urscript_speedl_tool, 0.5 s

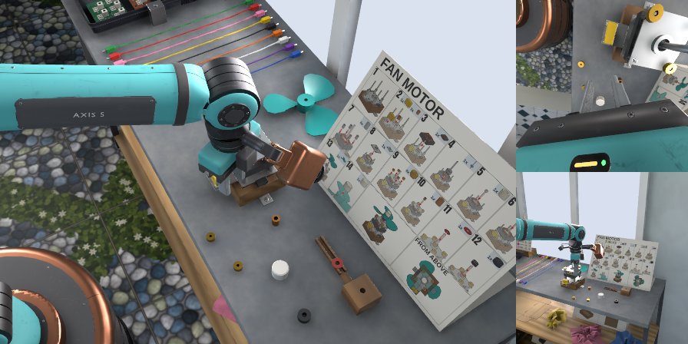R -47 784 545, -1 100 1, 59 0 81, 32. Camera 926, 0 81 58, 100 0 0

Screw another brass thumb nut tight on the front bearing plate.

speedl(in_tool([-0.083, -0.129, 0.148, 0.01, -0.01, -1.25]), a=5)
rq_move(181)
